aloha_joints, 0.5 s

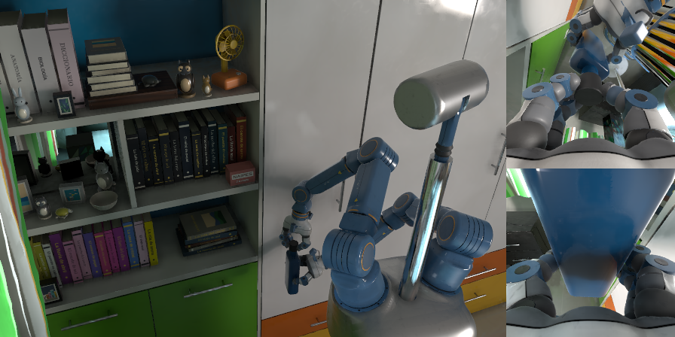R joints 16 106 22 74 63 35 -81, 410 192 20, 3 96 -26, 100 -3 1, 67, tips 0 -46 116, 14 43 117, -16 43 117. L joints -47 77 -67 115 63 43 -7, 409 199 169, -9 14 -99, -75 -66 -3, 21, tips 0 23 115, 16 -21 117, -16 -20 117. Torso joints 423. Camera -835 635 1315, 83 -19 -53, -22 -98 0
[-0.821, 1.338, -1.171, 2.013, 1.092, 0.743, -0.128, 0.19, 0.000, 0.023, 0.115, 0.016, -0.021, 0.117, -0.016, -0.020, 0.117, 0.279, 1.845, 0.379, 1.297, 1.104, 0.615, -1.416, 0.58, 0.000, -0.046, 0.116, 0.014, 0.043, 0.117, -0.016, 0.043, 0.117, 0.423]

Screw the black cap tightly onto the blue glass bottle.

[-0.729, 1.099, -0.950, 2.135, 1.042, 0.356, -1.041, 0.06, 0.000, 0.009, 0.108, 0.014, -0.008, 0.110, -0.013, -0.009, 0.111, 0.278, 1.841, 0.379, 1.300, 1.105, 0.616, -1.413, 0.45, 0.000, -0.020, 0.109, 0.016, 0.022, 0.112, -0.013, 0.022, 0.112, 0.423]
